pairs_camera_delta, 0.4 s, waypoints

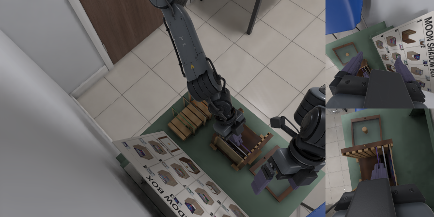R 259 111 934, 43 64 63, -73 66 -18, 2. L 271 182 642, -15 69 71, -97 4 -24, 94. Base. Camera 1039, -10 -36 -93

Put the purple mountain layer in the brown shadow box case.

R: position x=+0 y=+0 z=+0 rotation rx=+0.0 ry=+0.0 rz=+0.1 grip=+15 | base forward=+0 left=+0 turn_left=+0.0
